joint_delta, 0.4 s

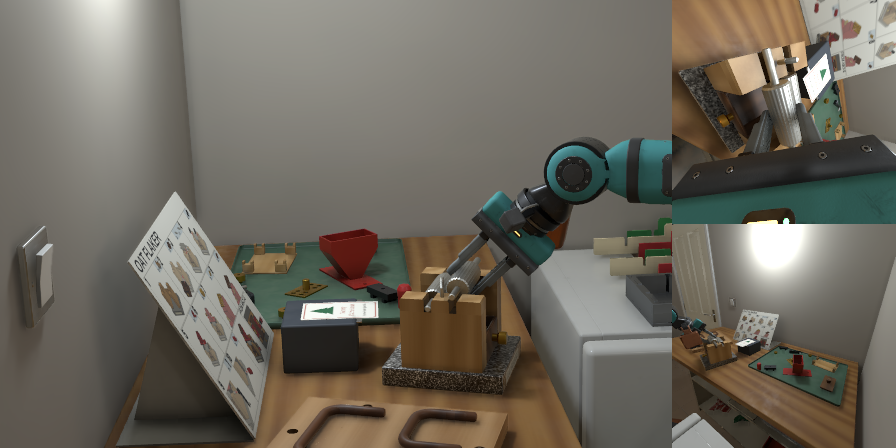R joints 21 -33 124 5 45 83, 454 -135 140, 68 -19 -71, 68 -20 70, 33. Base. Camera 557 1390 616, 5 -97 -25, -100 -4 -5

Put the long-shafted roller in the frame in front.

R502500512505491495477 B500500500
